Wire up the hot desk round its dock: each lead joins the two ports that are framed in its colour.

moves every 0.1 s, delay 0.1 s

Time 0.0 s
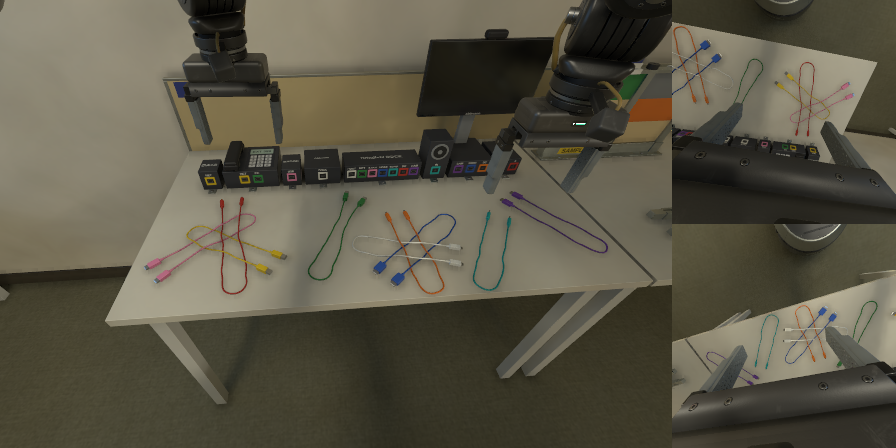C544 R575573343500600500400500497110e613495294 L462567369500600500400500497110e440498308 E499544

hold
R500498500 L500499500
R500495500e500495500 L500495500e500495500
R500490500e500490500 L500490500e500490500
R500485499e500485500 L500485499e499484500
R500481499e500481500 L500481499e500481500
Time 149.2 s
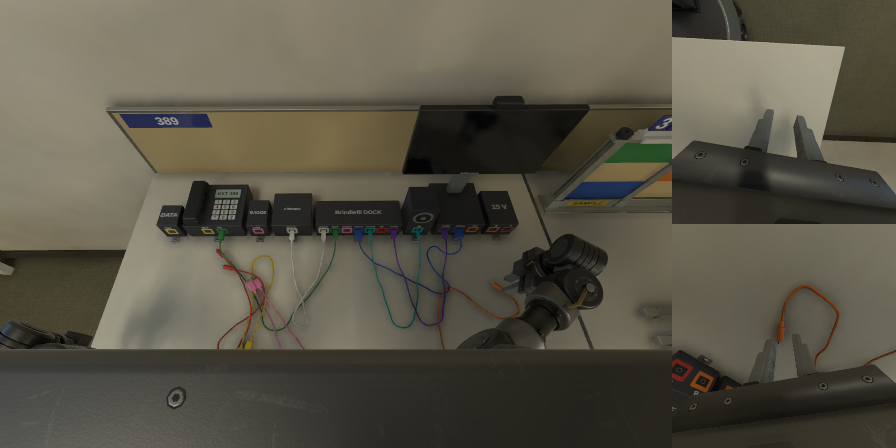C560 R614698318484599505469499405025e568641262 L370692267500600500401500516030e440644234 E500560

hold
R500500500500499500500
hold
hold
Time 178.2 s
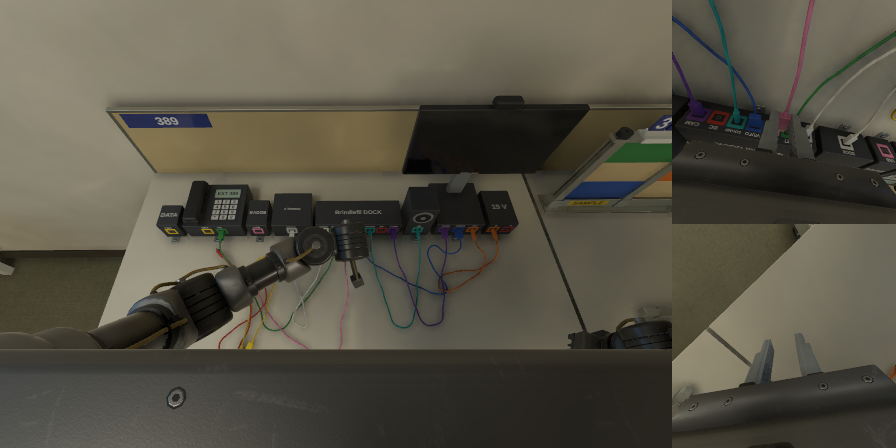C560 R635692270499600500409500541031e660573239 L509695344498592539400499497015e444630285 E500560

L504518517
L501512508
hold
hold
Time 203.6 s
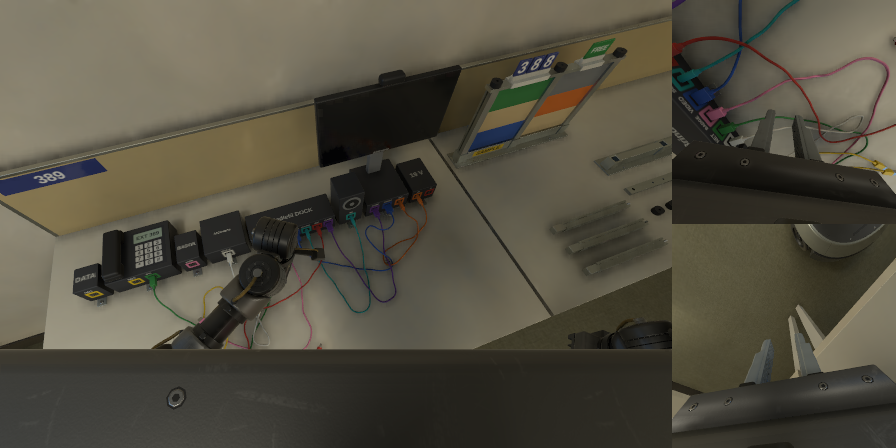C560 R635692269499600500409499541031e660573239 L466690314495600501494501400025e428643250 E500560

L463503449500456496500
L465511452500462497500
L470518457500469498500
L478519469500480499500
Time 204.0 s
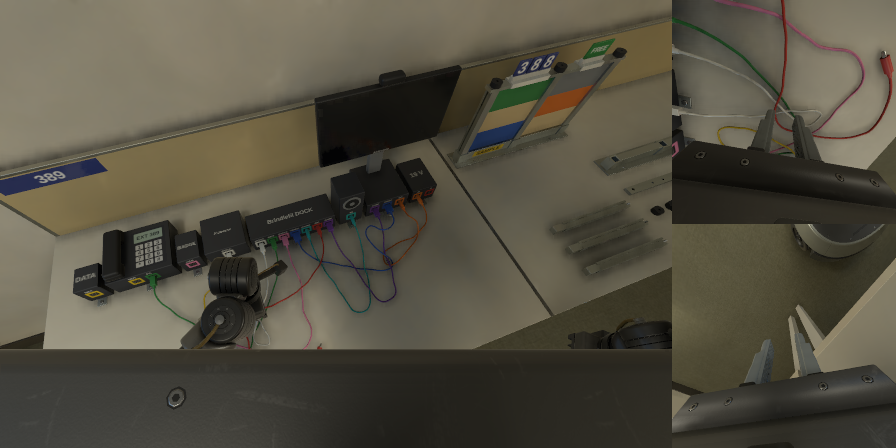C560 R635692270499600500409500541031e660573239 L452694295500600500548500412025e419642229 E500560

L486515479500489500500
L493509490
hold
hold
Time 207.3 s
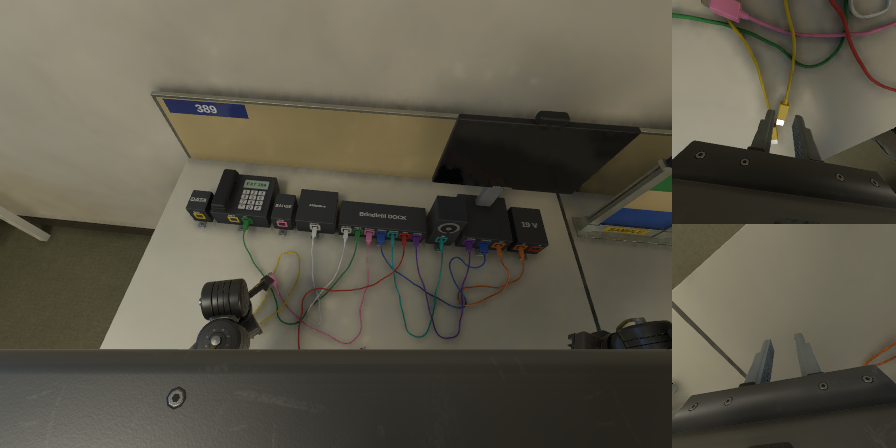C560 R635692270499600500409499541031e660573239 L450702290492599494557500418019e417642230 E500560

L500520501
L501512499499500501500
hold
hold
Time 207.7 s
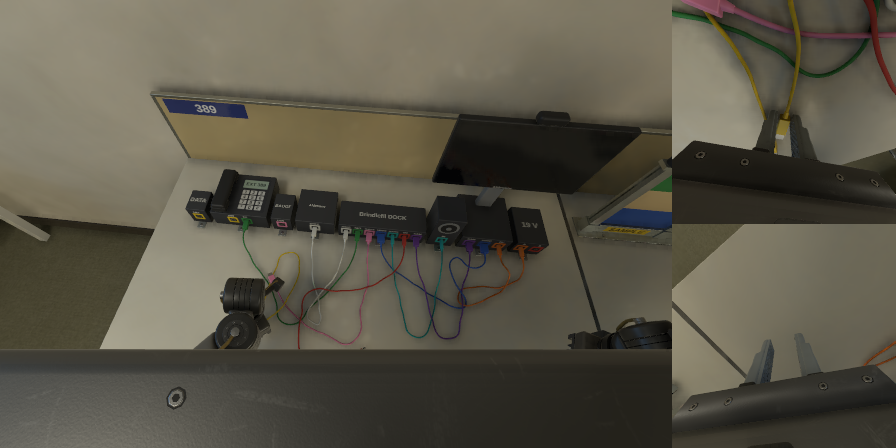C560 R635692270499600500409499541031e660573239 L450708290487599491557500418018e419642232 E500560

hold
L500500500500500500481
L500500500
hold
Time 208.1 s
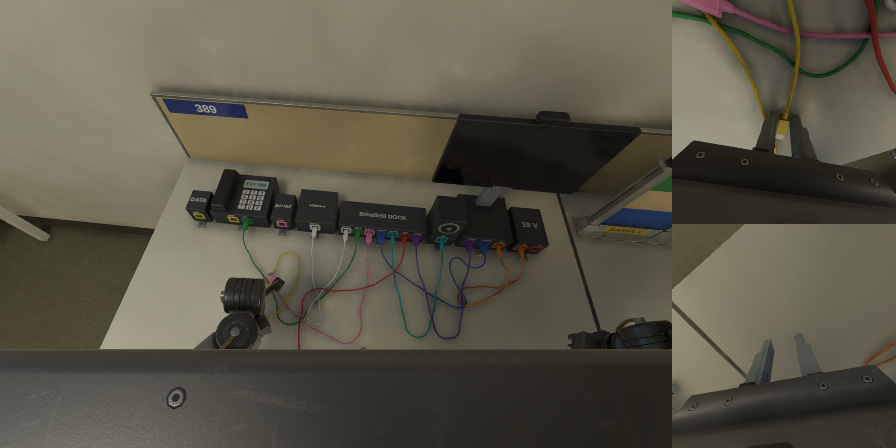C560 R635692269499600500409500541031e660573239 L450708290487599491557500418013e419642232 E500560

hold
hold
hold
hold
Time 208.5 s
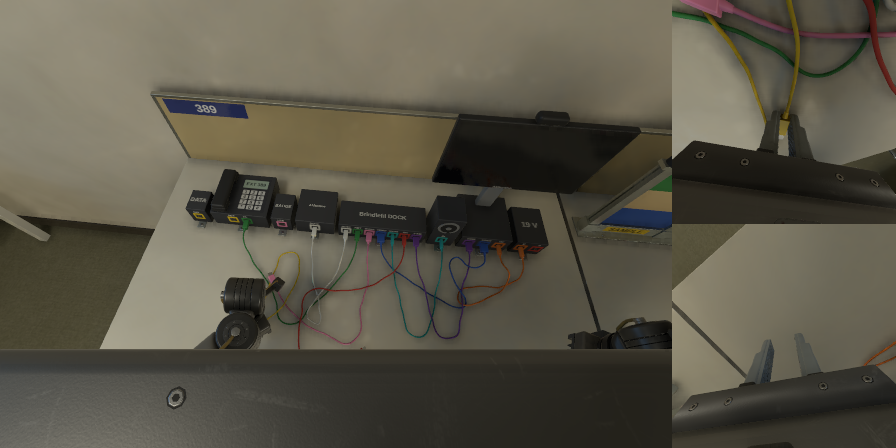C560 R635692269499600500409500541031e660573239 L450708290487599491557500418013e419642232 E500560

hold
L499500500
hold
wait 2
L500485500502500497500
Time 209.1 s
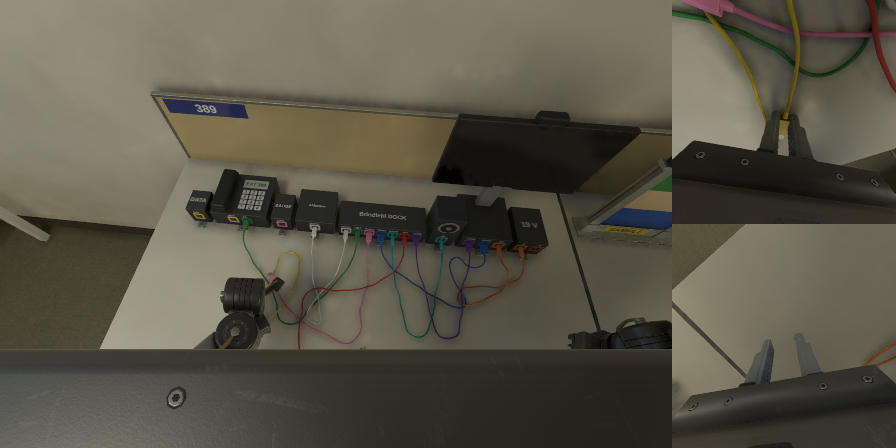C560 R635692270499600500409500541031e660573239 L450708290487599491557500418013e419642232 E500560

L500471500504500494500
L499464499506500491500
L497465500506501491500
L489471506505505494500
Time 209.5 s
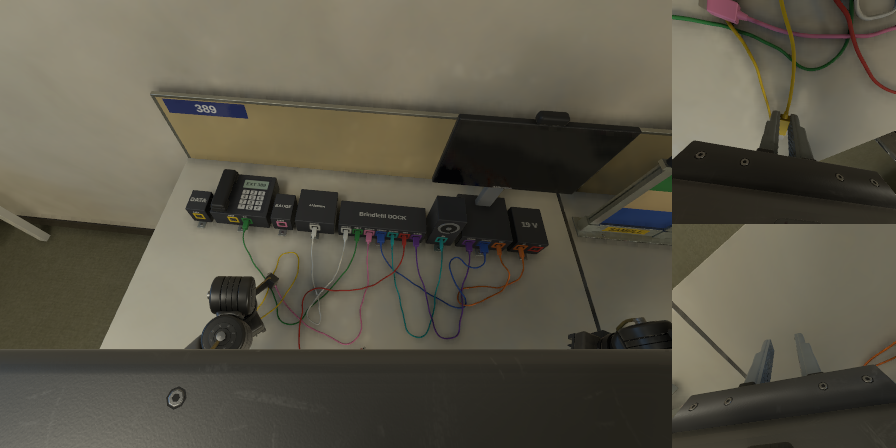C560 R635692269499600500409500541031e660573239 L450696290497600498557500418013e414641226 E500560

L479477514505511499500
L467477521510520504500
L460473525515527508500
L455472527516532512500
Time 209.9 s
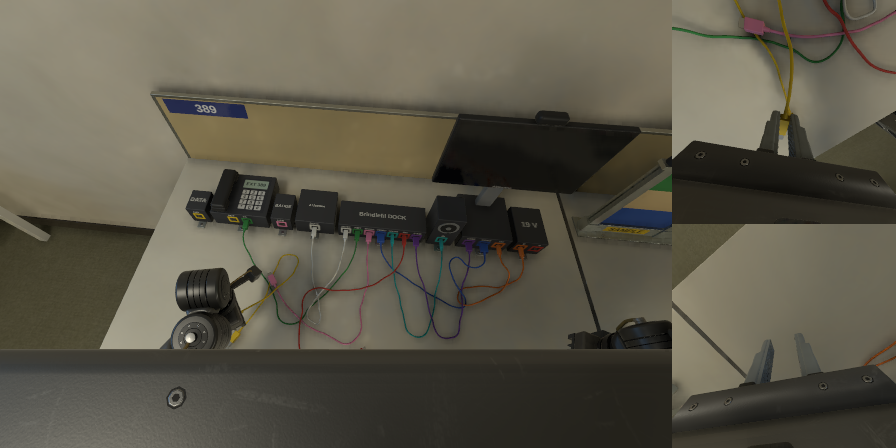C560 R635692269499600500409499541031e659573239 L439685296497599510538510408013e406638224 E500560

L455474528514535515500
L454481530509538518500
L453490532503539520500
L451499535498540522500
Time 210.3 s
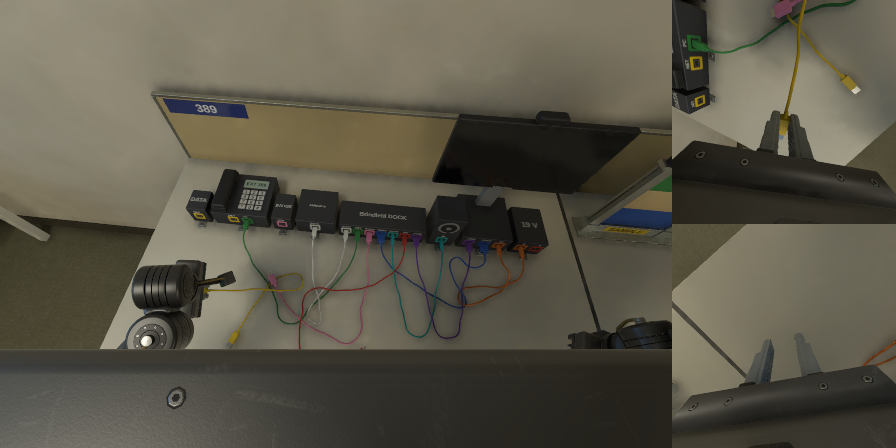C560 R635692270499600500409500541031e660573239 L421676308486594531484528405013e402636224 E500560

L452507535494540522500
L452511535492539522500
L451513534490539520500
L451514535489538518500
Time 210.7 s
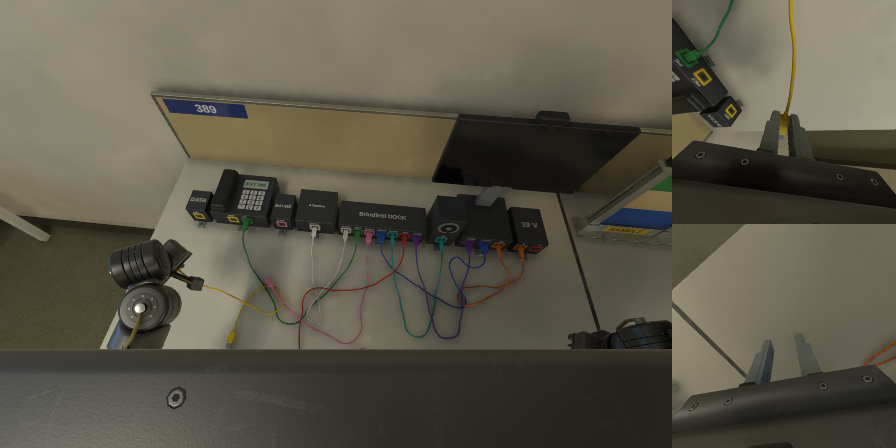C560 R635692270499600500409499541031e660573239 L400678322476591533429507430013e417642231 E500560

L457515536488536513500
L474517540486535504500
L496520544485535494500
L519521542486531489500
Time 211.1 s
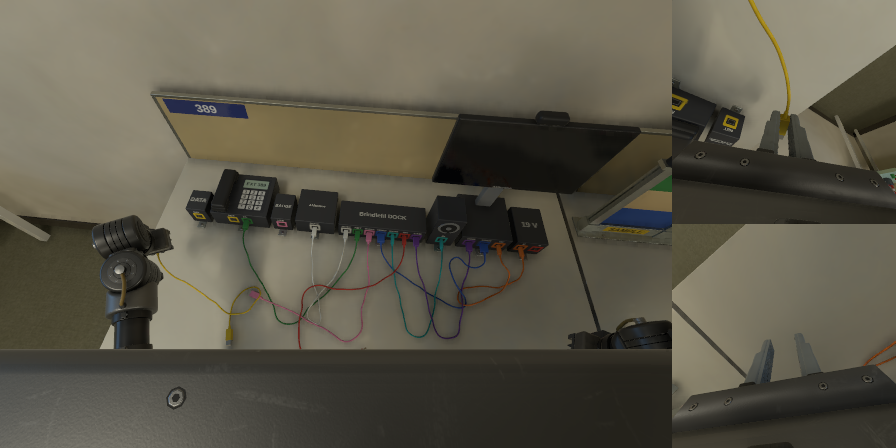C560 R635692270499600500409500541031e660573239 L386685338481594528404488476013e426642256 E500560

L532521536489526489500
L528522531494517493500
L519523529498509497500
L509522522500503499500
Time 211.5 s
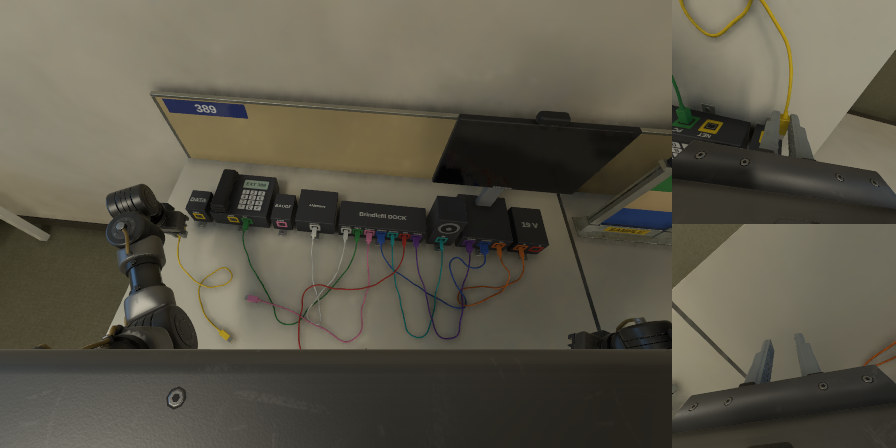C560 R635692269499600500409499541031e660573239 L396695353501598518400500509013e427636274 E500560

L504519515
L501511508
L501503503
hold
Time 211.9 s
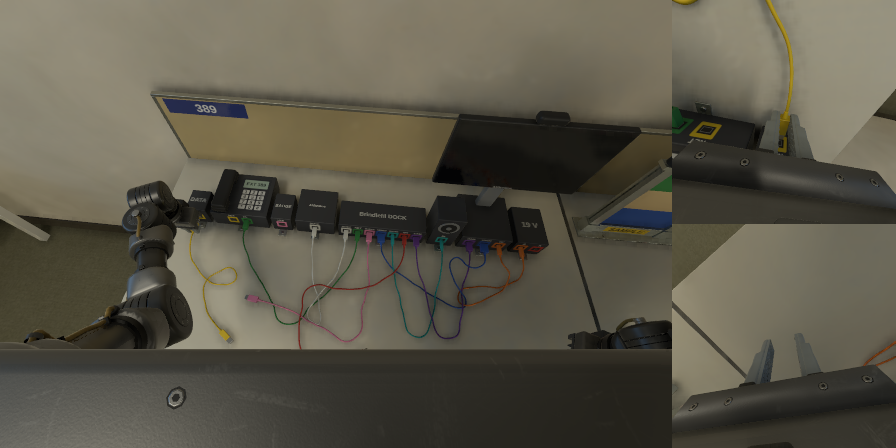C560 R635692269499600500409500541031e660573239 L398701359502598518401500510013e425634278 E500560

L500500499
hold
L500500503
L500500505
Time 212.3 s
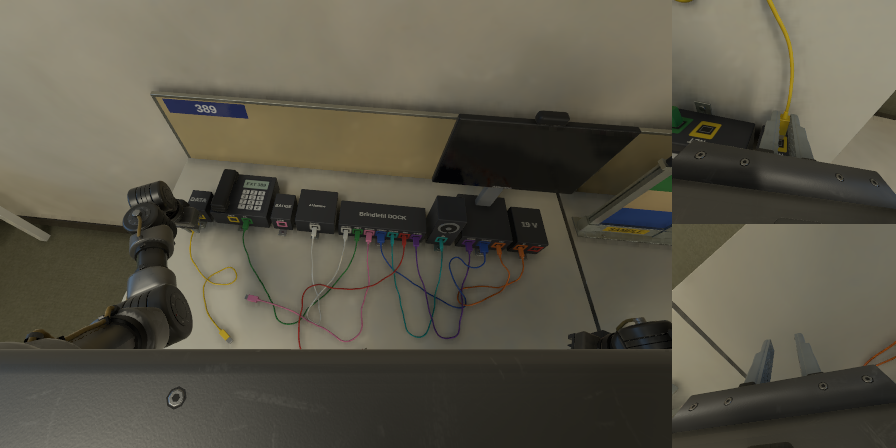C560 R635692270499600500409500541031e660573239 L398701359502598518401500510013e425634278 E500560

L500500506
L501500505
L501499508
L501499511
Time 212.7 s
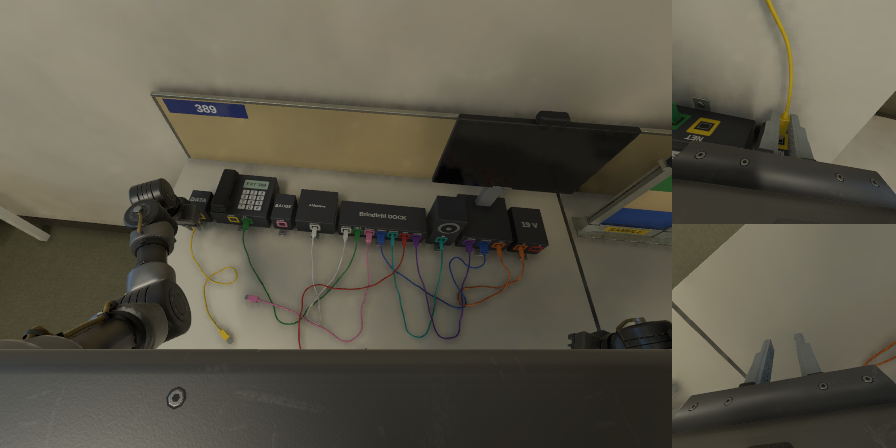C560 R635692270499600500409500541031e660573239 L398701361502598518401500510013e424632281 E500560

L501500513
L501500515501500500500
L501500515
L501500516
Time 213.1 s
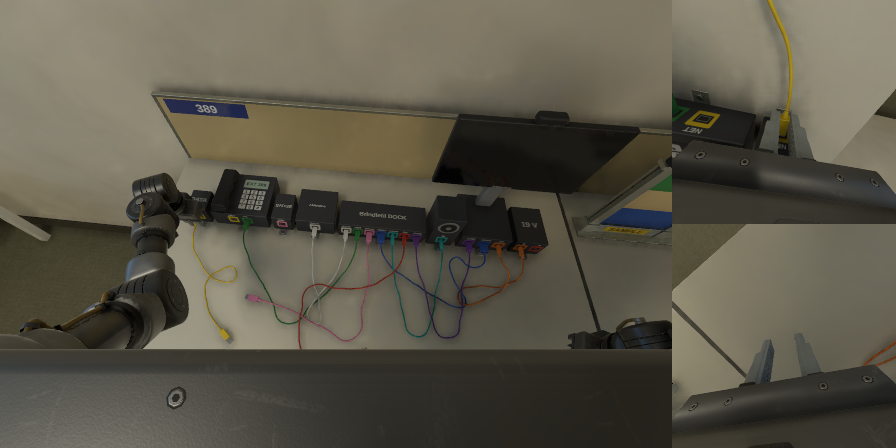C560 R635692270499600500409499541031e660573240 L398701366502598517401500510013e423630286 E500560

hold
hold
R500500502 L501500509
L500500504
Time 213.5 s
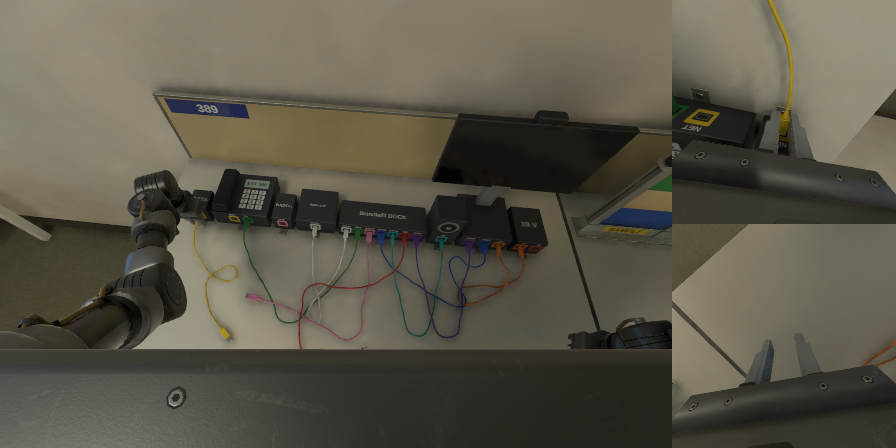C560 R635692270499600500409499541031e660573240 L398701366502599516401500510013e423629287 E500560

L500500501
R500501502 L500500498
L500500498
hold
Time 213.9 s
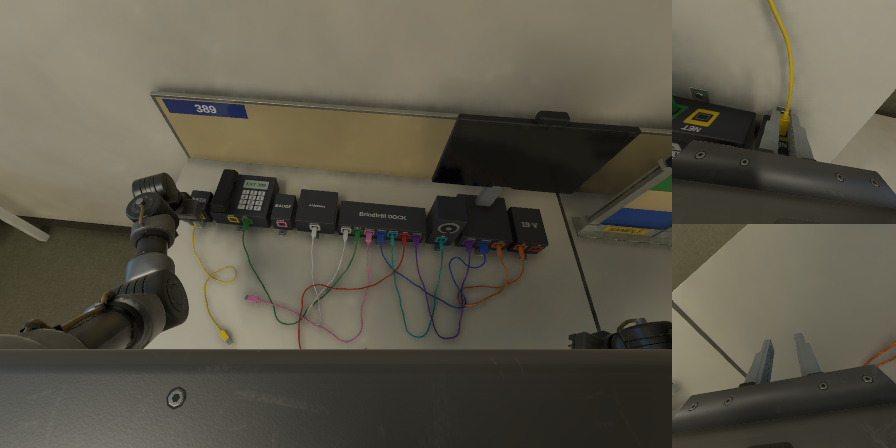C560 R635692269499600500409500541031e660573239 L398701364502598518400500510013e424631283 E500560

R500500500 L500500498
hold
L500500498500500500510
L500500498500500500508
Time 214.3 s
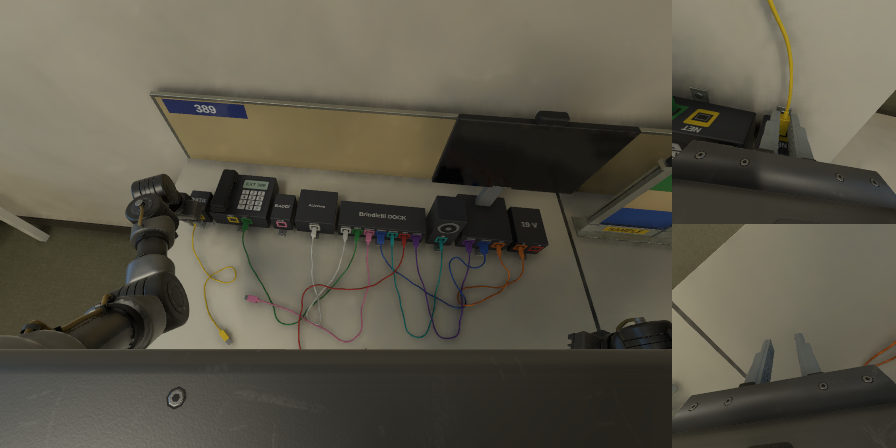C560 R635692269499600500409500541031e660573239 L398701364502598519401500510013e424631282 E500560

hold
hold
hold
L501500501e493499499
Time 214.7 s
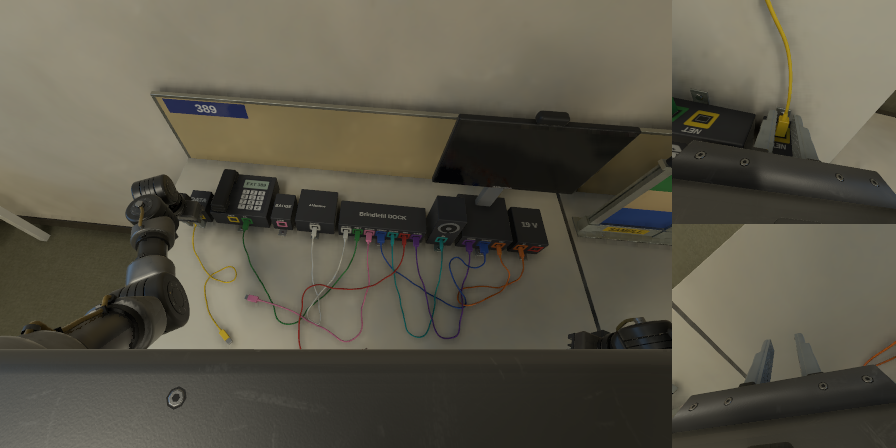C560 R635692270499600500409499541031e660573239 L398701364502598519401500510021e424631283 E500560

R500500500 Le487498499
L499500500e484498499
Le484497500
Le483496501
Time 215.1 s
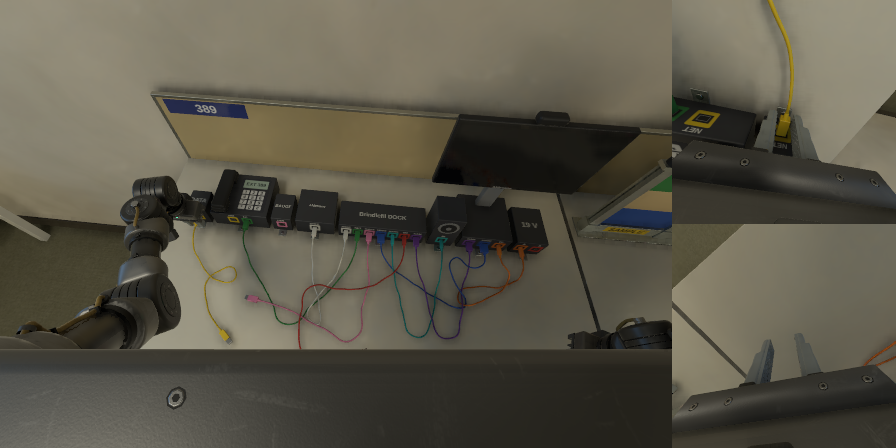C560 R635692270499600500409499541031e660573239 L398701364501598519401499510021e418630282 E500560

Le482494502
Le482493503
Le482492504
Le481491505
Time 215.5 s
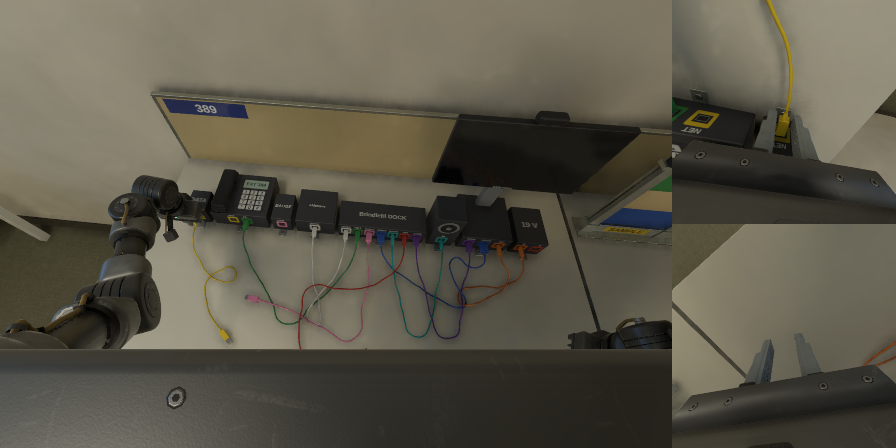C560 R635692270499600500409500541031e660573239 L398701364501598519401499510021e411628282 E500560

Le481489506
Le482488507
Le483487508
Le483487508
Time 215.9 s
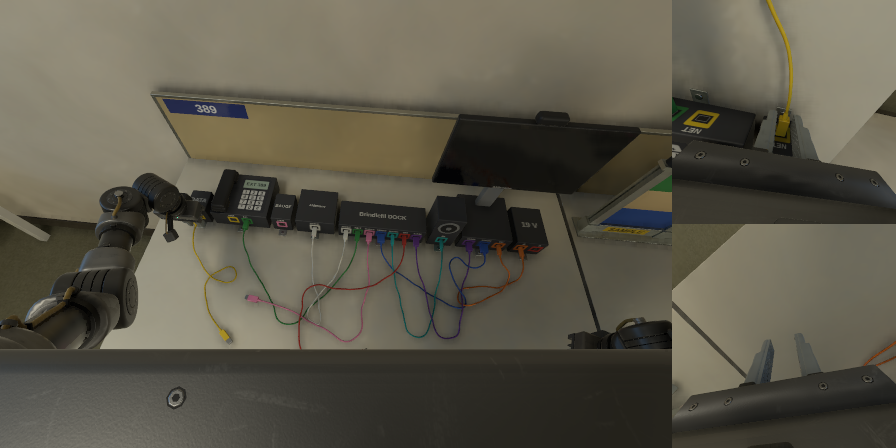C560 R635692270499600500409500541031e660573239 L398701364501598519400499510021e403623285 E500560

L500499500e484487509
Le485486509
Le487486510
L500500500e488485510
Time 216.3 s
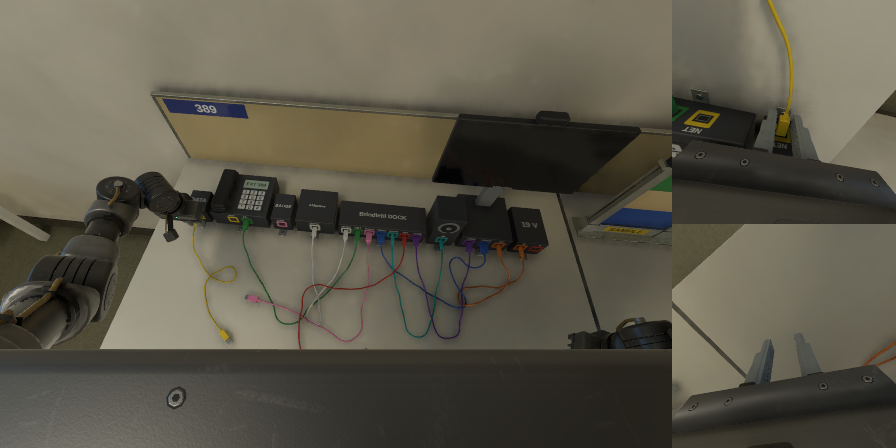C560 R635692270499600500409500541031e660573239 L398701364501598519400500510021e397617288 E500560

Le489485510
Le490486510
Le491486509
Le492486509
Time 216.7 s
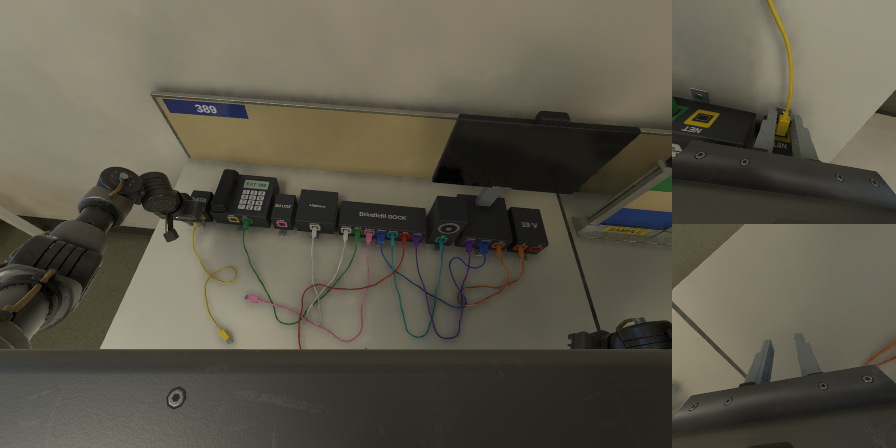C560 R635692270499600500409499541031e660573239 L398701364502598519400500510021e392611292 E500560

Le493486510
L500500500500500500505e493486509
L501490497500501500500e488488502
L501478492500503500500e480489493
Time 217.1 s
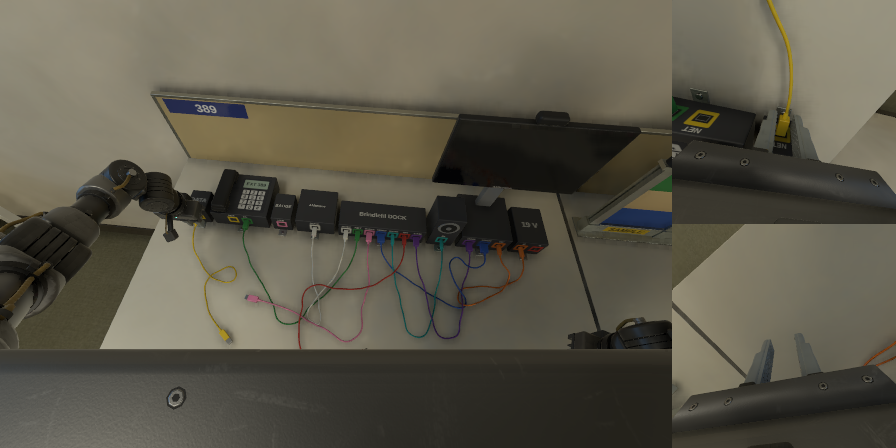C560 R635692270499600500409500541031e660573239 L398701364502598519401500510026e389606295 E500560

L507474478500513500500e471492481
L515478460499526500500e467495471
L521486448499537500500e468496468
L523493446499543500500e473494471
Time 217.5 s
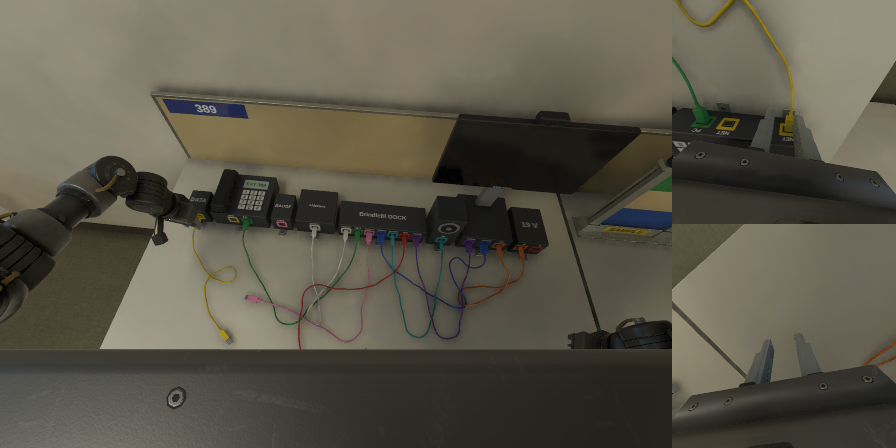C560 R635692270499600500409500541031e660573239 L403691352506598518406499535026e376603284 E500560

L523499448499546500500
R500500500 L522500450499547499500
L520500453499547499500
L519500454500547500500
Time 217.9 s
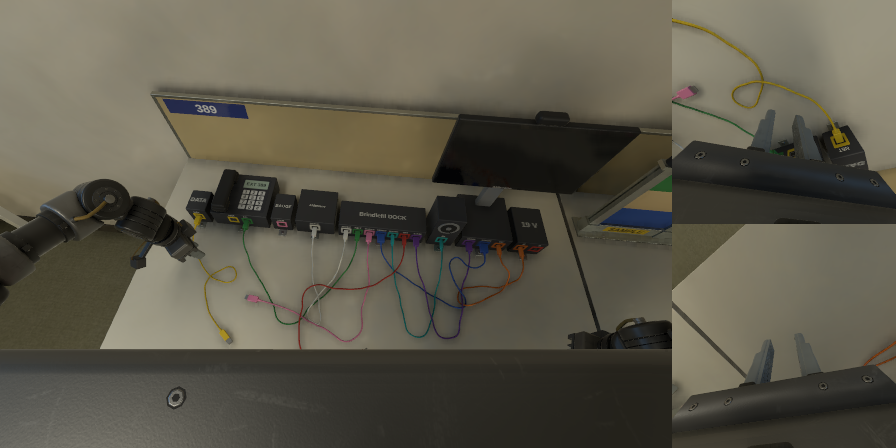C560 R635692269499600500409499541031e660573239 L412690331515598510446500584026e369601276 E500560

L520500454500547500500
L520500452499547500500
L521501451499546500500
L522502449500546500500
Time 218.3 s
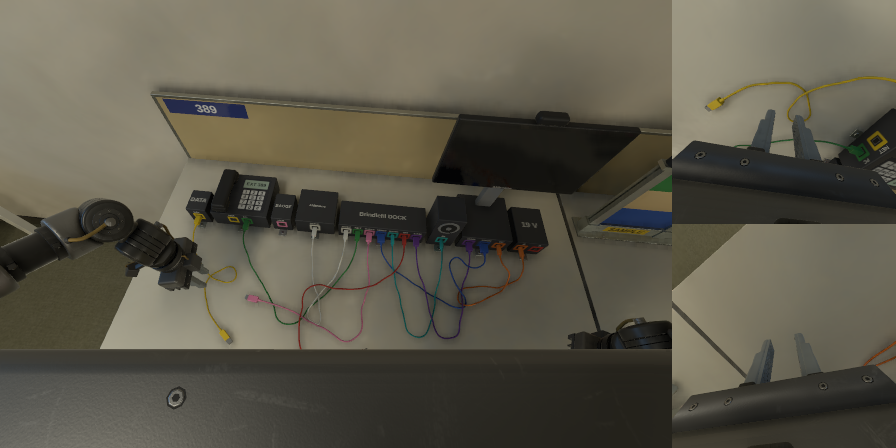C560 R635692269499600500409500541031e660573239 L420690311517599498511500599026e367600273 E500560

L522508449500542500500
L520516451500537500500
L516519461499526500500
L511516473499515500500
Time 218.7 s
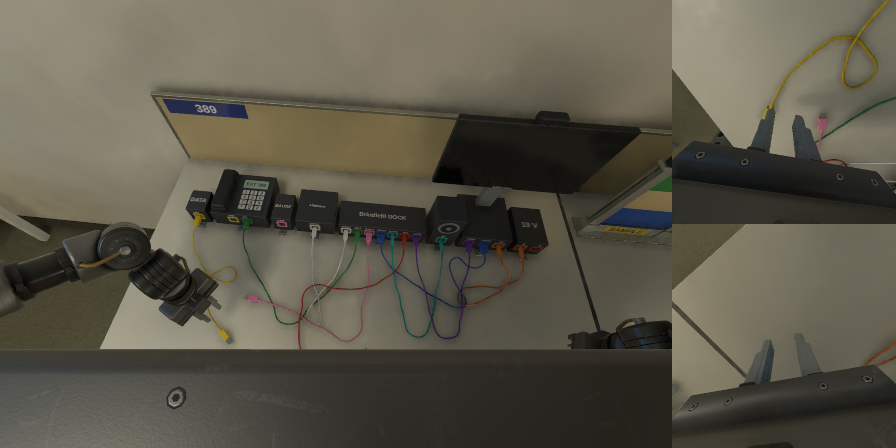C560 R635692269499600500409500541031e660573239 L429695291513599490564500577026e369605271 E500560

L507510486500506500500
hold
L500501499500500500500
hold
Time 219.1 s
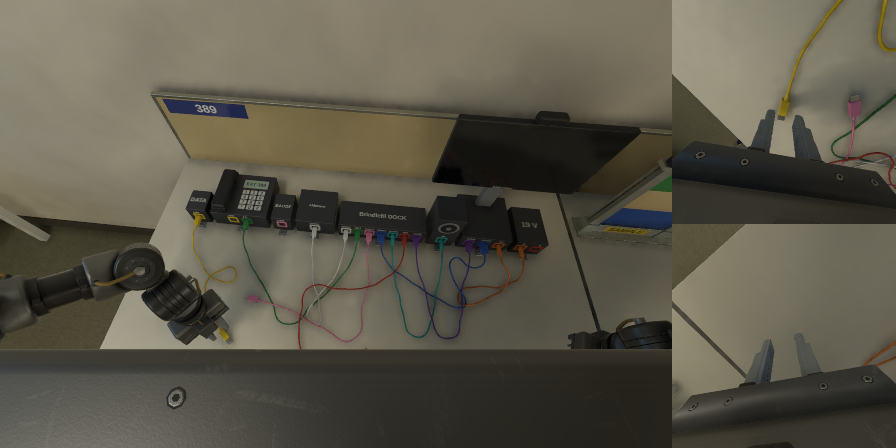C560 R635692269499600500409500541031e660573239 L431698286512599488570500571026e371607270 E500560

hold
L500507500503499503500
L501518500506499506500
L502523498505499506500
L501521499503499503500
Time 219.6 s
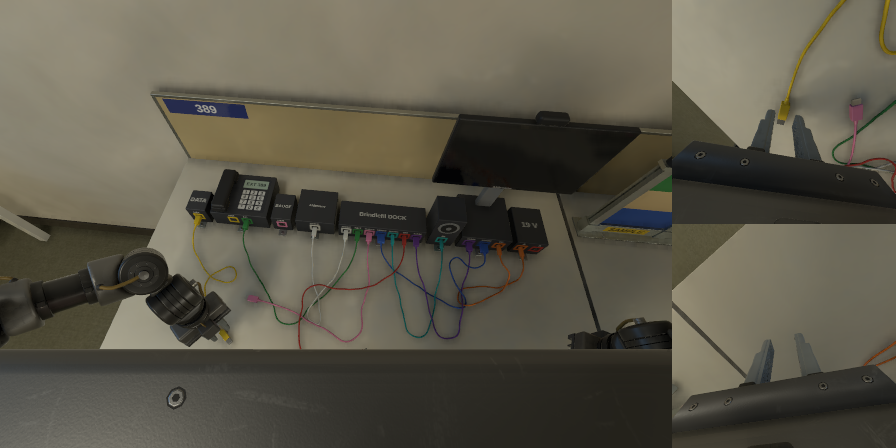C560 R635692269499600500409500541031e660573239 L431703285507599493570500572026e373611269 E500560

L500514500
hold
hold
L500499500500500500474
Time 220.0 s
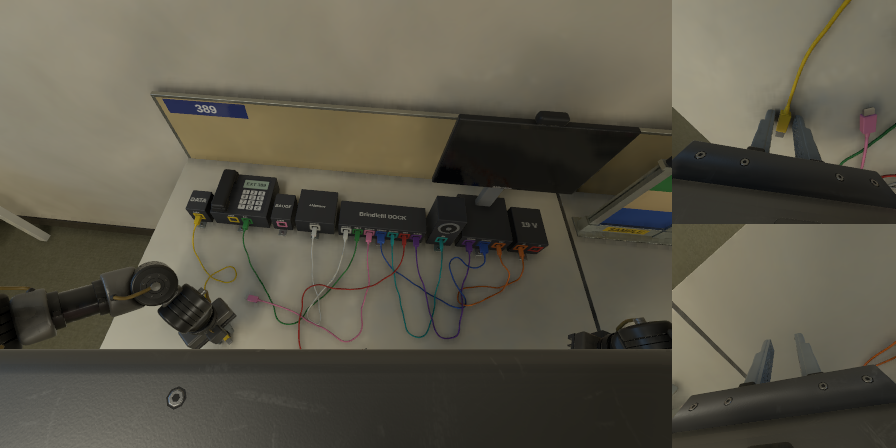C560 R635692269499600500409500541031e660573239 L432708285506600495569500572026e374613267 E500560

hold
hold
hold
hold
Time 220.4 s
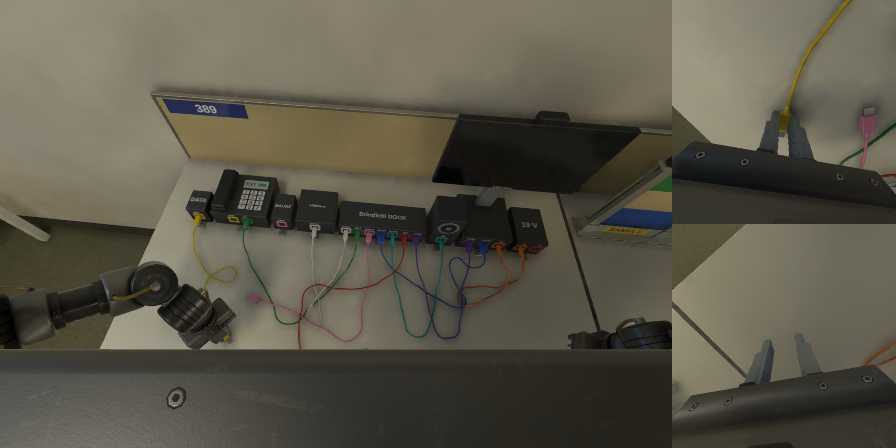C560 R635692269499600500409500541031e660573239 L432708285506600495569500572013e374612267 E500560

hold
L500486500
L500471502500497500500
L498461510500485499500e491483512
L497461519499472499500e491482515
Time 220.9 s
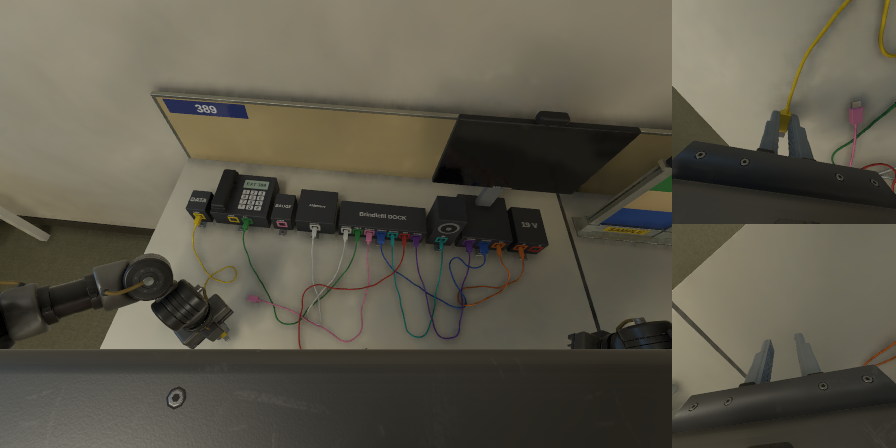C560 R635692270499600500409500541031e660573239 L431698287507600496563499578013e372608270 E500560

L495472533499462499500
L495486543499456499500
L495495546499454498500
L496498544500455498500
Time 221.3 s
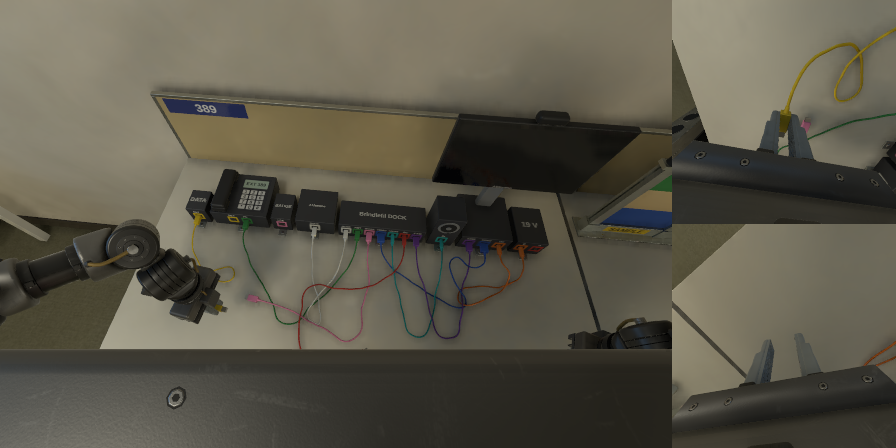C560 R635692269499600500409500541031e660573239 L429690303510599499508500600013e371604275 E500560

L497500542501455498500
L497500541501454499500
L497500540501455499500
L497500542501455499500
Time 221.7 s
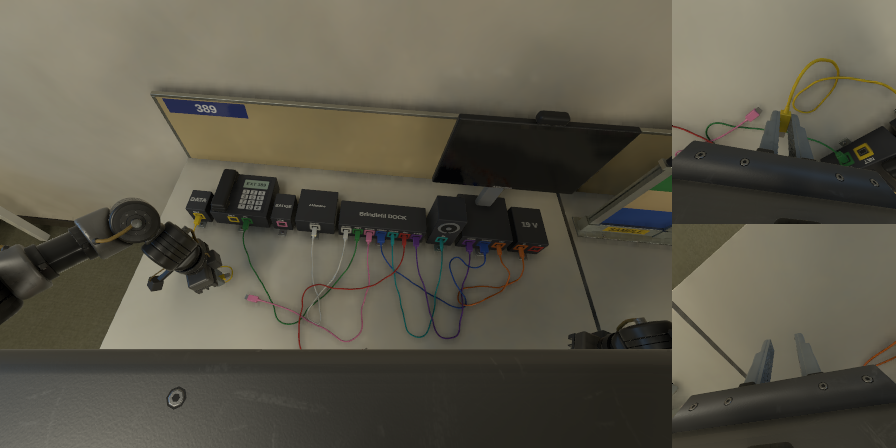C560 R635692270499600500409500541031e660573239 L428690320510599507445500584013e375606279 E500560

L497501545501454499500
L497501547502454499500
L497504548502458500500
L496507550502463500500
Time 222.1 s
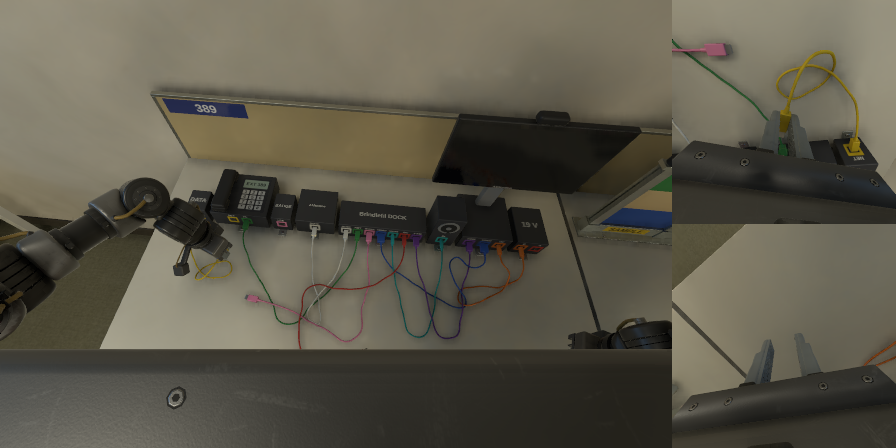C560 R635692269499600500409500541031e660573239 L426691340505599513406500534013e383609286 E500560

L495513545501475500500
L494519538501487500500
L496521526
L497518516
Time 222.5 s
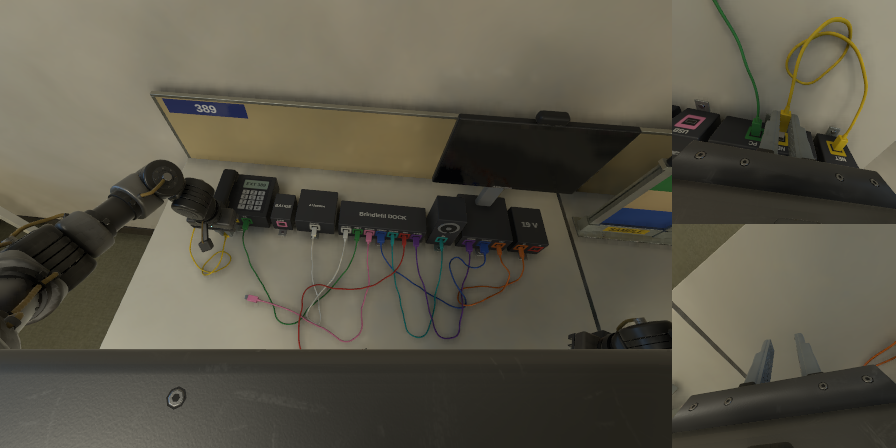C560 R635692269499600500409500541031e660573239 L424697355502599515400500510013e393610294 E500560

L498511507
hold
L500500500500500500500
L500500500
hold
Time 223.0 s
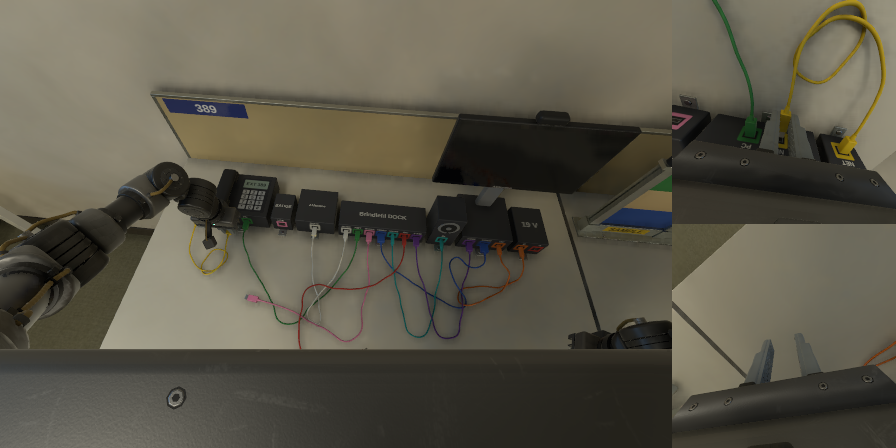C560 R635692269499600500409500541031e660573239 L424700357501599515401500510013e395611295 E500560

hold
L501501503496500501500
L501501505493500501500
L502500506494500501500
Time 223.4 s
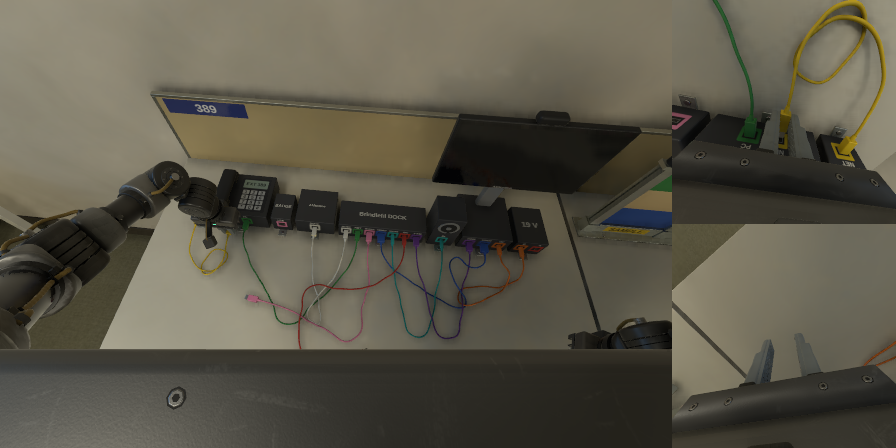C560 R635692270499600500409500541031e660573239 L424701359501599512401500510013e400609299 E500560

L501500505
L501500507
L500499510
L502499514
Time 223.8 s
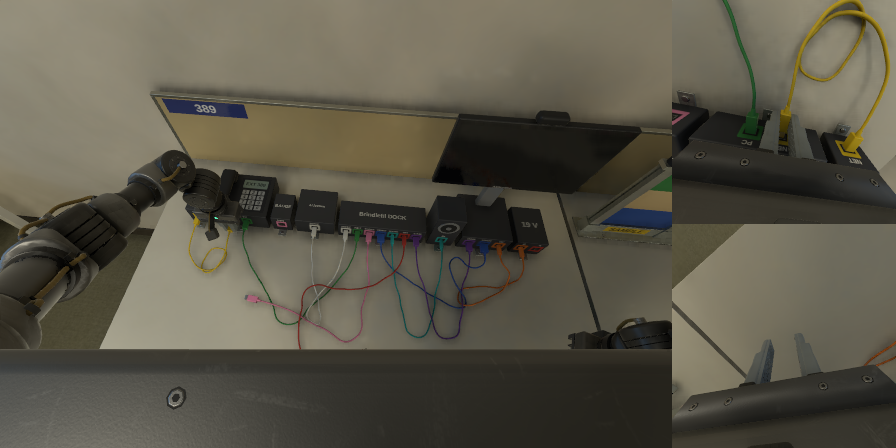C560 R635692270499600500409499541031e660573239 L424701361500600508401499510013e403608303 E500560

L502500516
L502500516
L502500515
L502500515
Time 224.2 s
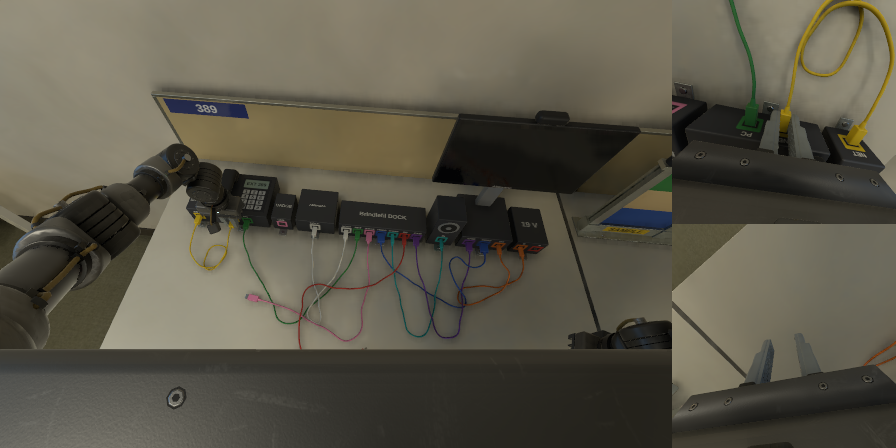C560 R635692270499600500409499541031e659573240 L424701365500600506401499510013e408606308 E500560

L502500514
L502500510
L501500505
L501500501
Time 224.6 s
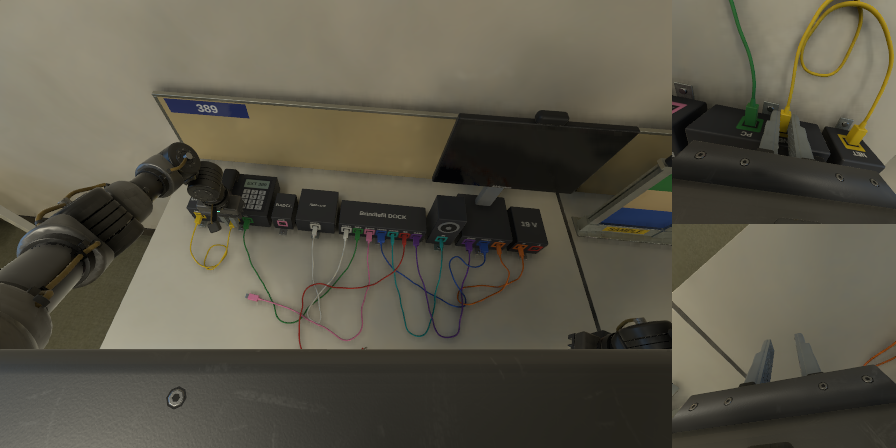C560 R635692270499600500409499541031e660573240 L425701364500600506401499510013e407607307 E500560

L501500499502500499500
L501500499
hold
R500500500 L501500499
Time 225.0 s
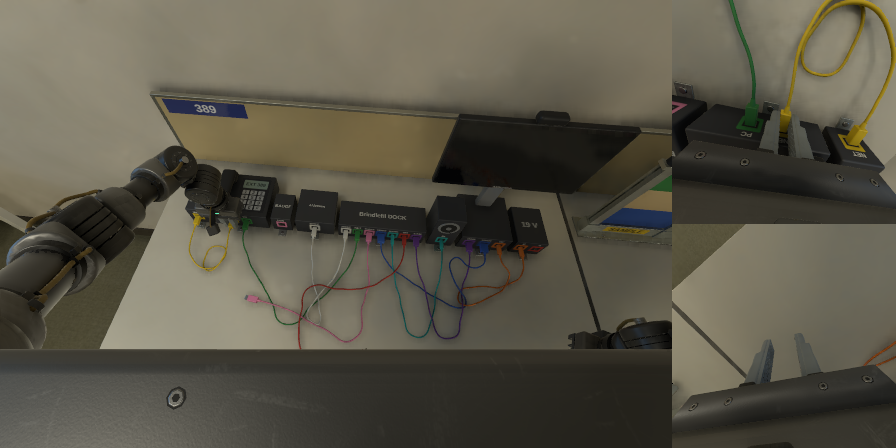C560 R635692269499600500409500541031e660573239 L425701363500600508401500510013e405607304 E500560

R500500501
hold
L500499498500500500510
L500499498500500500508
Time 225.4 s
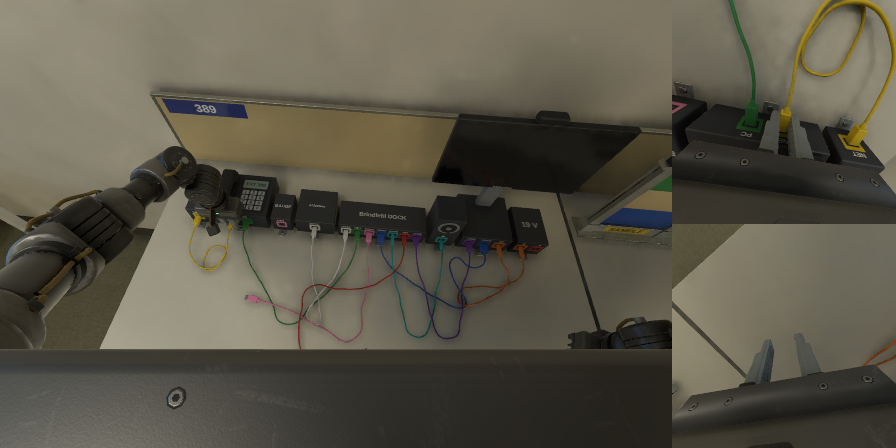C560 R635692270499600500409500541031e660573239 L425701363500600508401500510013e405607303 E500560

R500500499
L500500499
R500500499 L501499500500500500507
L501489498500499500500
